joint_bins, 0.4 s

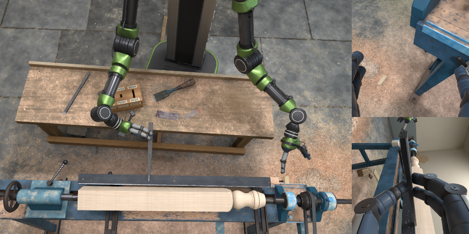R joints 0 25 62 50 -85 -90, 635 -2 208, 8 100 0, 0 0 100, 0, tips 0 -8 145, 12 8 145, -12 8 145. L joints 54 18 73 56 -62 46, 540 693 133, 54 54 -64, 71 -71 0, 126, tips 0 75 145, 12 -74 147, -12 -74 147. Torso joints 396. Base. Camera 1000 168 1422, -38 -6 -92, -27 96 5

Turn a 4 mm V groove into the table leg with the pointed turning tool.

128 132 122 128 130 126 0 128 128 127 128 129 129 128 128 128 128 128 128 128 128 128 255 128 128 128 128 128 128 128 128 128 128 128 128 128
